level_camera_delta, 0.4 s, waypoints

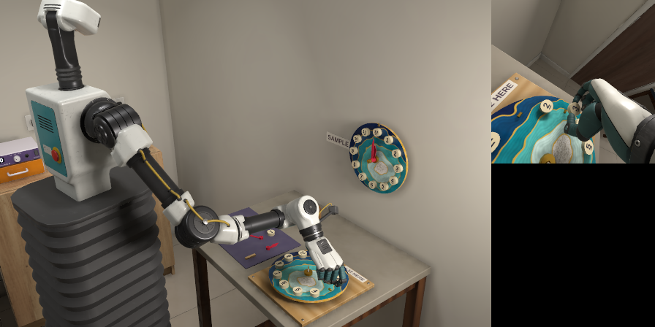R 209 862 1079, 0 100 0, 54 0 -84, 12, tips 17 27 107, 18 65 108, 6 45 62, -10 43 56, -22 42 51. Base. Camera 1729, -1 41 91, 100 4 0

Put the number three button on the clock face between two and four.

R503520500500502500488t500504498i501493497m500500500r500500500l501500500 B500500500
